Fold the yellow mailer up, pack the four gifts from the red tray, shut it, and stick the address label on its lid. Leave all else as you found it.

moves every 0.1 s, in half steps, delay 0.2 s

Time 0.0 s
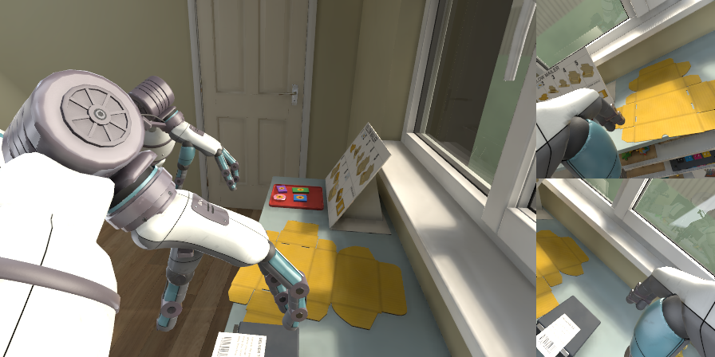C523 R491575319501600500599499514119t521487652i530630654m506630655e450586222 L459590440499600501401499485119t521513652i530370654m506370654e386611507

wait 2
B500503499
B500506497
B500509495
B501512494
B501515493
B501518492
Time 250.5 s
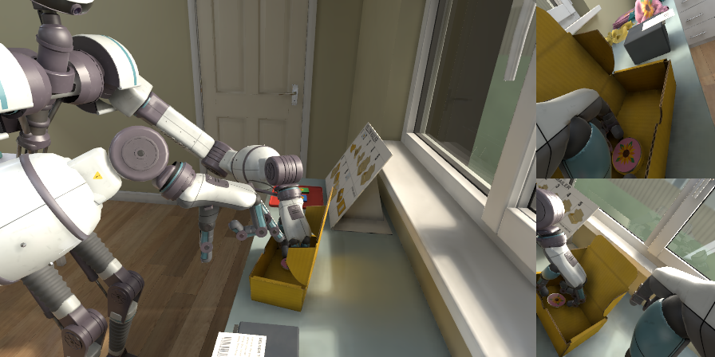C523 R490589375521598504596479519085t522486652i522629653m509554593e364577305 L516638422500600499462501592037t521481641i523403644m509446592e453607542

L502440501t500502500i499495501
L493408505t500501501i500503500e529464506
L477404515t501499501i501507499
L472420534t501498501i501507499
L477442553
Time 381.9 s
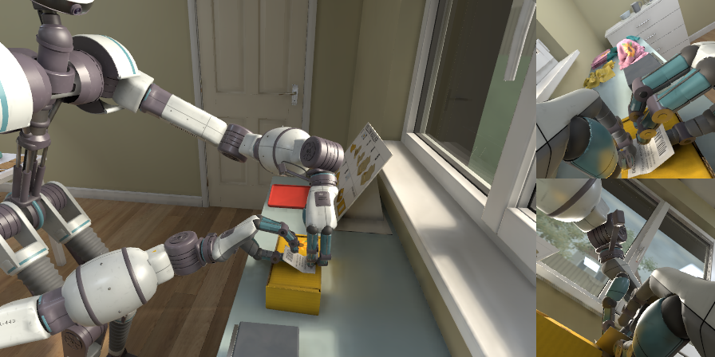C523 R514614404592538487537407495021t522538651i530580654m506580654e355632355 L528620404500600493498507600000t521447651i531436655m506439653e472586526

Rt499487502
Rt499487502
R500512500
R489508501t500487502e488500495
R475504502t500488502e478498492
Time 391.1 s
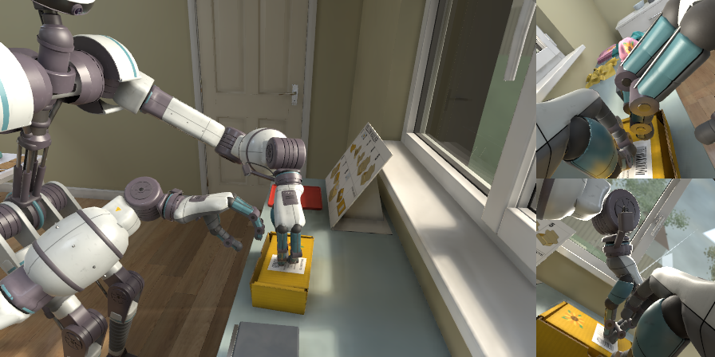C523 R489607408564576489575435487049t521523653i530593654m506593654e354624342 L511620404501600493483507598000t521446651i531436655m506440653e467591536

R504504498501500511500 L503494500
R508506496503500515500 L506466502
R511506496503500518500 L514432517
R511508499502500520500e538488495 L519412539
R527518496502500520500e545488498 L522416567
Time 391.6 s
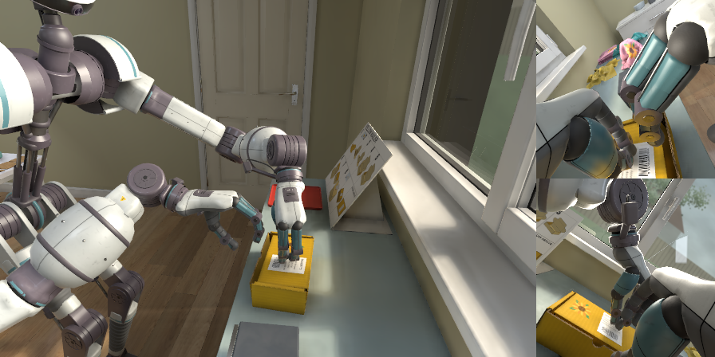C523 R488609408552585491583447485049t521523653i530593654m506593654e361622341 L511616405501600493483507598000t521446651i531436655m506440653e467590536

R545530493503500518500e546492504 L522432586e506460565
R552540491503500513500 L522450599e496466577
R545538493 L520460602
R524528496 L516468606
L511474603
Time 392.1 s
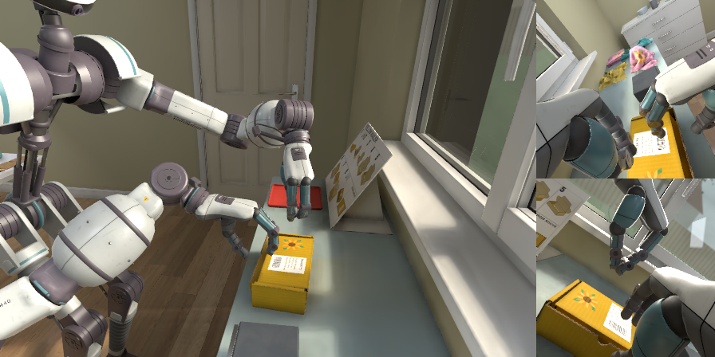C523 R496615407540591493590459485049t521523653i530593654m506593654e371620342 L517598424501600493483507598000t521446651i531436655m506440653e469581549

L505486569
L503496528
hold
L503502497
hold
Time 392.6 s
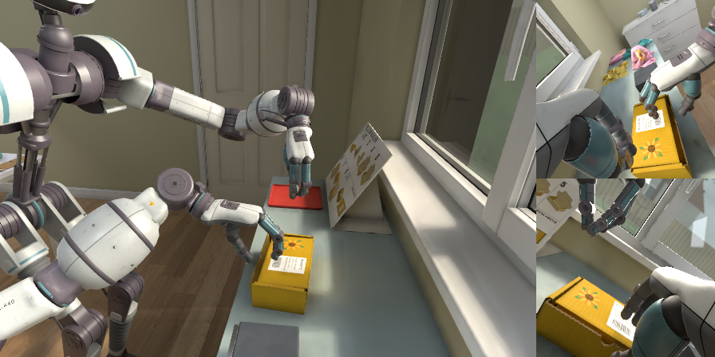C523 R498617407540591493590459485049t521523653i530593654m506593654e371620342 L518594441501600493483507598000t521446651i531436655m506440653e465577564

hold
hold
R499498502 L500500500
L500500500
hold
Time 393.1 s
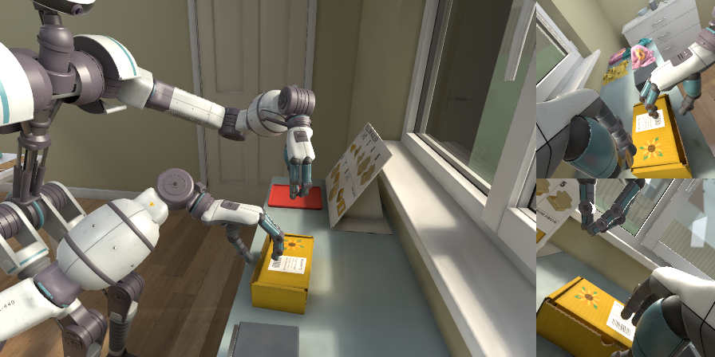C523 R498618407540591493590459485049t521523653i530593654m506593654e371620342 L519594441501600493483507598000t521446651i531436655m506440653e465577563

hold
R503514500t500501500i500499500m500499500
R504528498t500503500
R504534498t501511498i500494499m500497499
R504526498t500502500i500498500m500498500
R506514499t500503500i500496500m500496500
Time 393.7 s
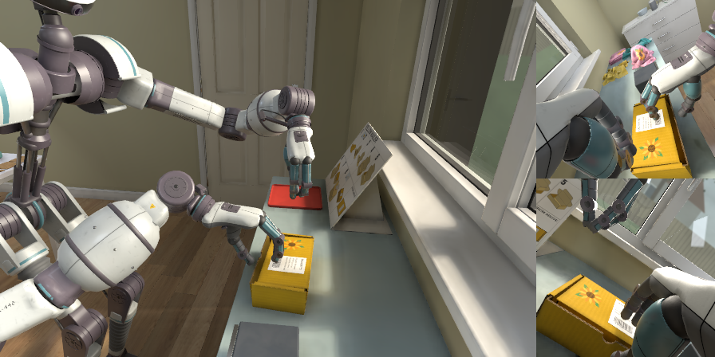C523 R498620407540591493590459485048t521524653i530592654m506593654e370621343 L518594441501600493483507598000t521446651i531436655m506440653e465577563

R506512499t499501501m500497501
R507512498i500497501m500496501 L503502500
R507512498502500501500t500503501i500496501m500496501
R507512498t500499500i500496500
R507512498502500501500i500494500m500495500
